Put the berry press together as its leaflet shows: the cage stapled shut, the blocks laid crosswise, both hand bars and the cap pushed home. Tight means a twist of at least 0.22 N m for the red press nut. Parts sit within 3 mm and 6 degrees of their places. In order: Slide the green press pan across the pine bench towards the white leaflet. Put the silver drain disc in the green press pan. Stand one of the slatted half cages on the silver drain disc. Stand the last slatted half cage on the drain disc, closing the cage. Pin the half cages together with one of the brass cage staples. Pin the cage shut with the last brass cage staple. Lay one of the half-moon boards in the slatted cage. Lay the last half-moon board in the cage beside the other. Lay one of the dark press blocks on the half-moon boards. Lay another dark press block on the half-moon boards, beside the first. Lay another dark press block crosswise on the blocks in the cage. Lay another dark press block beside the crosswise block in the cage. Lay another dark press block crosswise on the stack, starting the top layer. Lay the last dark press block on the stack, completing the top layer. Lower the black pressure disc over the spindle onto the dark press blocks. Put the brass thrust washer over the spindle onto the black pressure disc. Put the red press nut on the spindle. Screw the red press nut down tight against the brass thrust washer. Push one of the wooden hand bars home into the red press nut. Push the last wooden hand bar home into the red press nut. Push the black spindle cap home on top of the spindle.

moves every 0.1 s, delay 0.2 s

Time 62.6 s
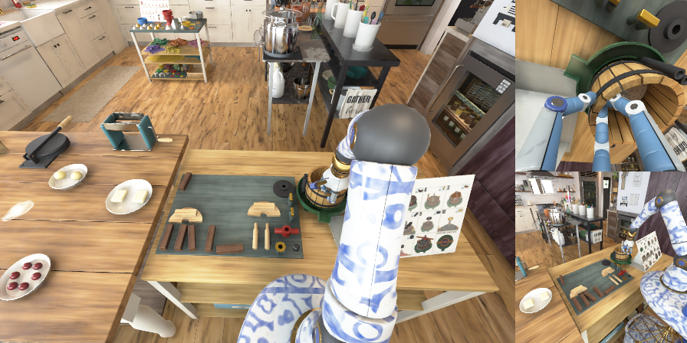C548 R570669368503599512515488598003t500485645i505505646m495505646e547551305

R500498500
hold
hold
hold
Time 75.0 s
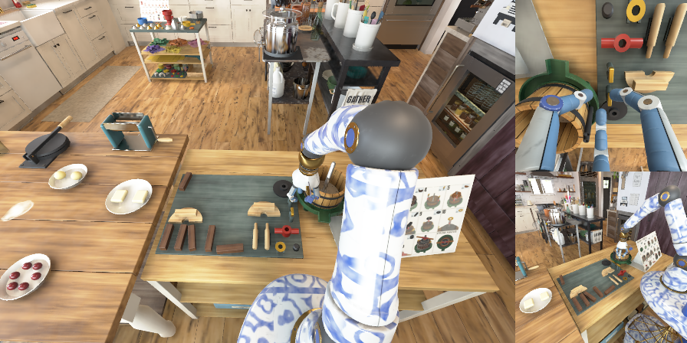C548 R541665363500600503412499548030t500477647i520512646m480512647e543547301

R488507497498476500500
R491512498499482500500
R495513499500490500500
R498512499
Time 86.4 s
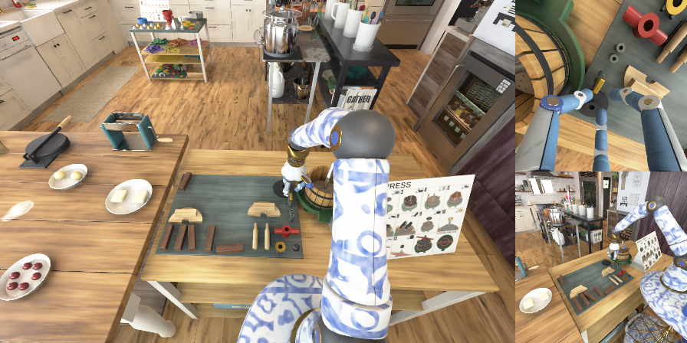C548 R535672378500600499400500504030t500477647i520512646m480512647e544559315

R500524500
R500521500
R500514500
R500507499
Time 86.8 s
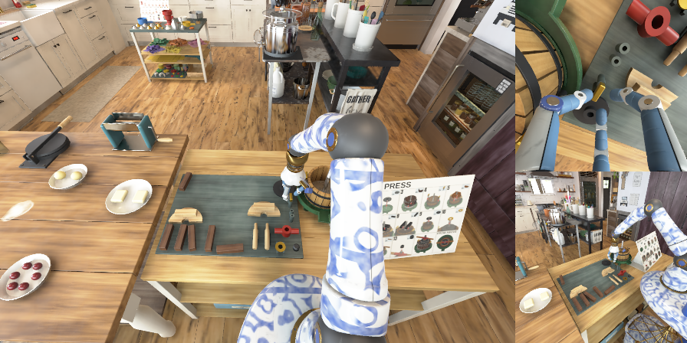C548 R535681377500600499400500504030t500477647i520512646m480512647e544563319

hold
hold
hold
Rt500505500i497498501m505497500
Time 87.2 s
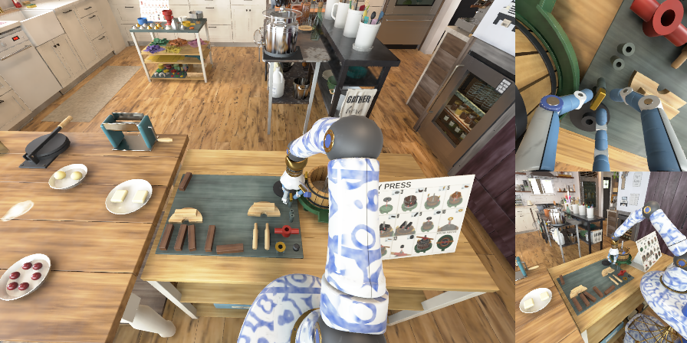C548 R535685377500600499400500504030t500477647i520512646m480512647e544565320

hold
Rt500505500i496498500m505497500
Rt500505500i495497500m505497500
Rt500506500i495497500m505497500
Rt500501500i495497500m505497500
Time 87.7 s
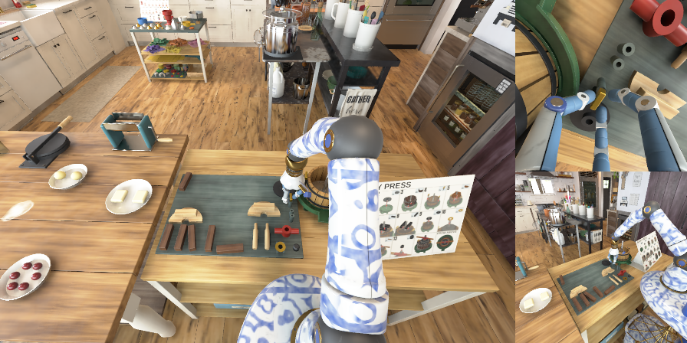C548 R535685377500600499400500504021t500482647i518510647m485509647e544565320

Rt500499499i495497499m501499499
Ri494497499
hold
Rt500509497i494496496m509494496
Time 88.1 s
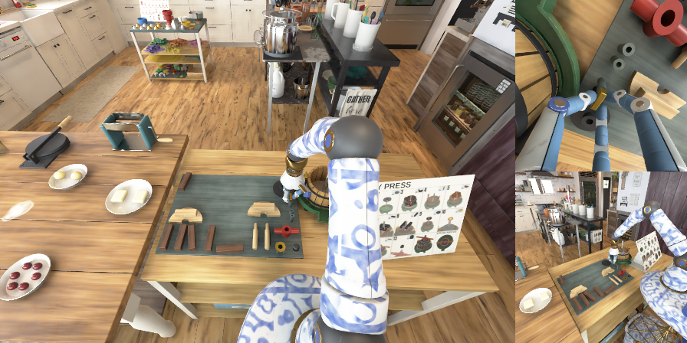C548 R535685377500600499400500504013t500483647i512507647m489507647e544565320

Rt500520490i482488486m522487485
Rt500529482i472482474m531481473
R500494500t500530480i472481473m528481473
R499486500i473481474m526481475
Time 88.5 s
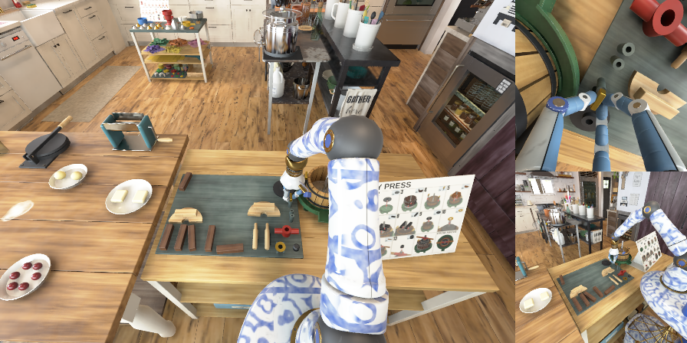C548 R535685377500600499400500504005t500484646i507506645m494505645e544565320

R499476500t500528482i472482473m528481473
R499467500
R500459500
R500453500
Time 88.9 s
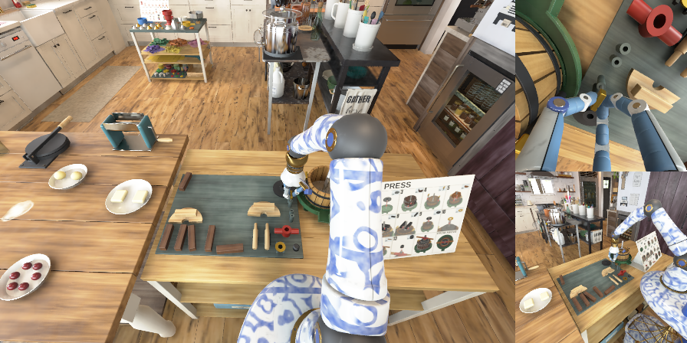C548 R535679377500600499400500504003t500485646i506505644m496505644e544562318

R500448500
R500446500
R504450495
R512457487500501500500
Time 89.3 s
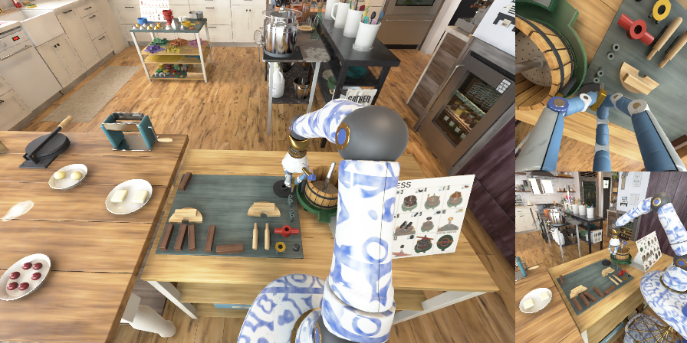C548 R535659377500600500400500504003t500485646i506505644m496505644e544553309

R523469478500502500500
R534482471499503500500
R543489474499503499500
R549491482499504499500
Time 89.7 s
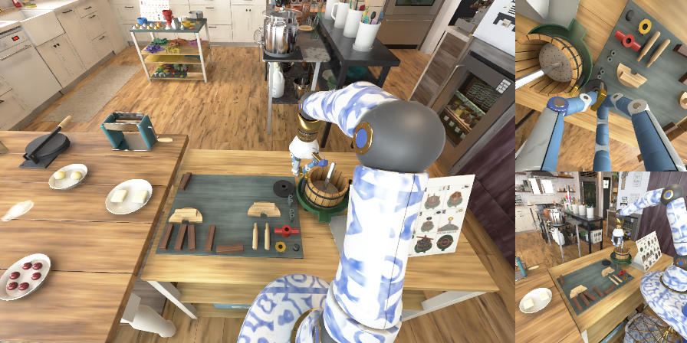C548 R540640372500600501400500505003t500485646i506505644m496505644e545545297

R552492493499504500500
R552492506499504500500
R551492516
R548493524500503499500
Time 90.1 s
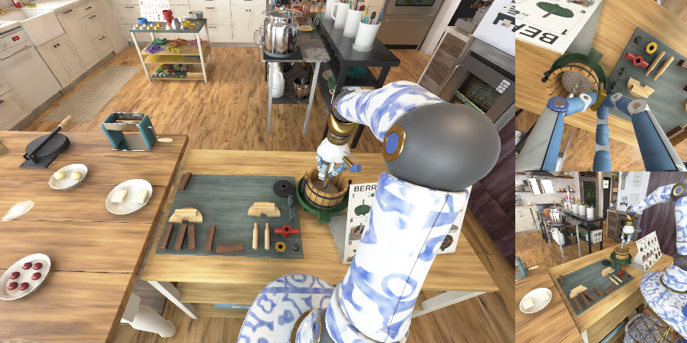C548 R561636364500600500401500511003t500486646i506505644m496505644e550542290

R545494529500503499500
R542496533500503499500
R534509529
R521530519501501500500
